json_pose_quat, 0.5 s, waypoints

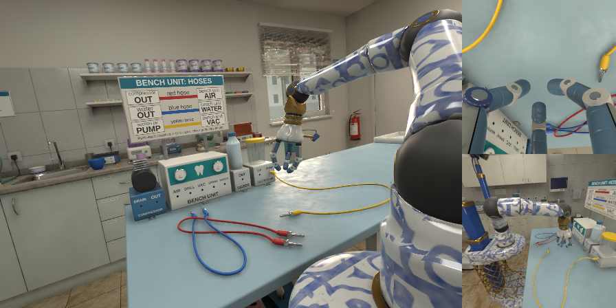R 537 -167 118, 14 19 -97, -64 77 6, 24, tips 0 -20 147, 18 10 147, -17 10 147. Base. Camera -29 306 299, 89 -43 -16, -45 -88 -12
{"arm": {"position": [0.537, -0.167, 0.118], "rotation": [0.101, -0.333, 0.935, 0.068], "gripper": 0.024, "thumb": [0.000, -0.020, 0.147], "index": [0.018, 0.010, 0.147], "middle": [-0.017, 0.010, 0.147]}, "base": [0.000, 0.000, 0.000]}

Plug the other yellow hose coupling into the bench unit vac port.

{"arm": {"position": [0.453, -0.107, 0.099], "rotation": [0.051, -0.591, 0.804, 0.040], "gripper": 0.025, "index": [0.017, 0.010, 0.147]}, "base": [0.000, 0.000, 0.001]}
